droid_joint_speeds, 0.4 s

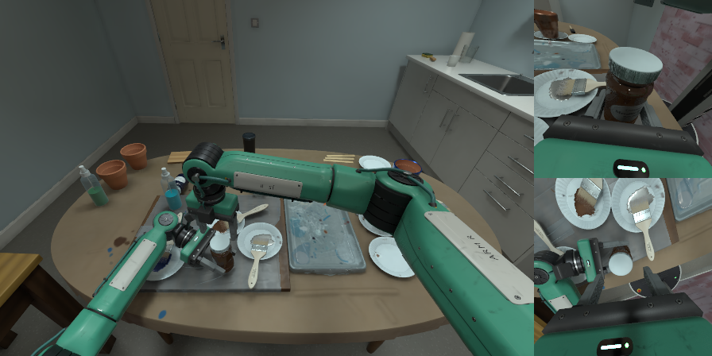R joints 82 -1 -84 82 -99 95 97, 533 145 964, -1 -1 -100, -24 -97 1, 74. L joints 24 24 -21 81 102 -96 95, 533 137 831, -32 -89 -32, -94 34 1, 57. Torso joints 643. Camera 143 6 1446, 79 3 -62, 4 -100 0

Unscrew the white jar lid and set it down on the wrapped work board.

[-0.05, -0.03, 0.06, -0.04, -0.05, 0.06, 1.46, 0.33, 0.00, 0.00, 0.00, 0.00, 0.00, 0.00, 0.00, 0.57, 0.000]
